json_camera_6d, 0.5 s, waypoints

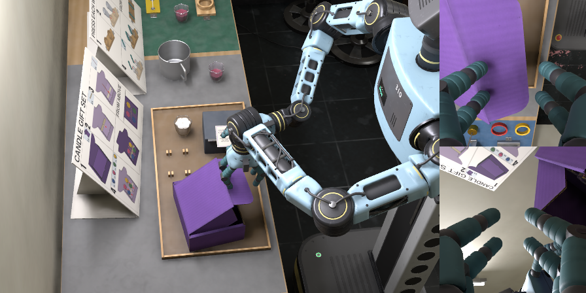R 28 -17 1920, -89 35 -31, 38 92 -5, 24, tips 19 -20 131, 19 20 131, -19 20 131, -19 -20 131. L 59 83 1821, -1 62 78, 99 -10 9, 51, tips 19 34 131, 19 -33 131, -19 -34 131, -19 34 131. Base. Camera 1663, 2 -62 -79
{"right": {"position": [0.028, -0.017, 1.920], "rotation": [-0.263, 0.164, 0.951, 0.380, 0.924, -0.055], "gripper": 0.024, "thumb": [0.019, -0.020, 0.131], "index": [0.019, 0.020, 0.131], "middle": [-0.019, 0.020, 0.131], "ring": [-0.019, -0.020, 0.131]}, "left": {"position": [0.059, 0.083, 1.821], "rotation": [-0.136, -0.776, 0.616, 0.991, -0.103, 0.089], "gripper": 0.051, "thumb": [0.019, 0.034, 0.131], "index": [0.019, -0.033, 0.131], "middle": [-0.019, -0.034, 0.131], "ring": [-0.019, 0.034, 0.131]}, "base": [0.000, 0.000, 0.000]}

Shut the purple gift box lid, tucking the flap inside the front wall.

{"right": {"position": [-0.018, -0.013, 1.909], "rotation": [-0.637, -0.267, 0.723, 0.396, 0.692, 0.604], "gripper": 0.024, "thumb": [0.019, -0.020, 0.131], "index": [0.019, 0.020, 0.131], "middle": [-0.019, 0.020, 0.131], "ring": [-0.019, -0.020, 0.131]}, "left": {"position": [0.058, 0.084, 1.822], "rotation": [-0.136, -0.777, 0.615, 0.991, -0.103, 0.088], "gripper": 0.052, "thumb": [0.019, 0.034, 0.131], "index": [0.019, -0.034, 0.131], "middle": [-0.019, -0.034, 0.131], "ring": [-0.019, 0.034, 0.131]}, "base": [0.000, 0.000, 0.000]}
